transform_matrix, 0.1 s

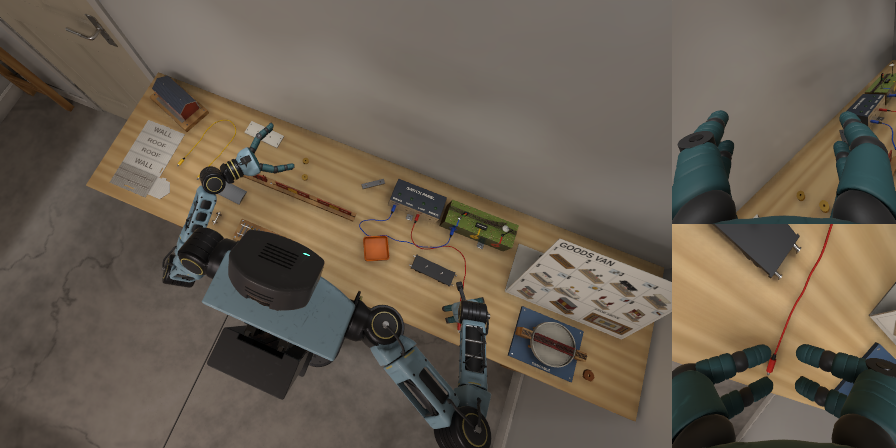R 239 -514 78, 15 -19 -97, 57 -79 24, 21, tips 19 -19 109, 19 18 109, -19 18 109, -19 -19 109. L 446 223 304, 80 -59 -7, -58 -74 -35, 112, tips 19 66 131, 19 -66 131, -19 -66 131, -19 66 131. Base. Camera 52 -125 1294, 23 9 -97, 39 -92 1
right matrix: 0.808 0.570 0.151 0.239 0.589 -0.786 -0.189 -0.514 0.011 0.242 -0.970 0.078; gripper: 0.021; thumb: 0.019 -0.019 0.109; index: 0.019 0.018 0.109; middle: -0.019 0.018 0.109; ring: -0.019 -0.019 0.109
left matrix: -0.156 -0.578 0.801 0.446 -0.322 -0.737 -0.594 0.223 0.934 -0.351 -0.071 0.304; gripper: 0.112; thumb: 0.019 0.066 0.131; index: 0.019 -0.066 0.131; middle: -0.019 -0.066 0.131; ring: -0.019 0.066 0.131
base: 0.000 0.000 0.000

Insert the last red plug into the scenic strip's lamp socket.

right matrix: 0.902 0.420 0.096 0.224 0.429 -0.898 -0.102 -0.530 0.044 0.133 -0.990 0.061; middle: -0.019 0.019 0.109
left matrix: -0.156 -0.578 0.801 0.446 -0.323 -0.737 -0.594 0.223 0.934 -0.351 -0.071 0.304
